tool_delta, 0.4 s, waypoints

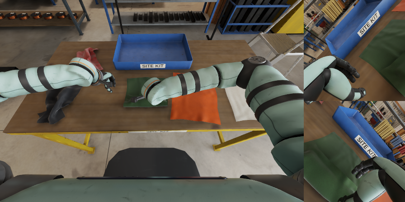R -1 489 322, 0 100 0, 0 0 100, 55, tips 12 5 105, 18 73 106, 3 72 105. L -195 454 348, 6 99 -9, -8 -9 -99, 23, tips 12 -22 104, 18 -57 105, 3 -57 105. Base. Head 0 55. Camera 557, 0 86 52, 100 0 0

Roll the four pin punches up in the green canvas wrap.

R512493511500500500501t500500500i500500500m500500500 L500500500500500500501t500500500i500500500m500500500 B500500500
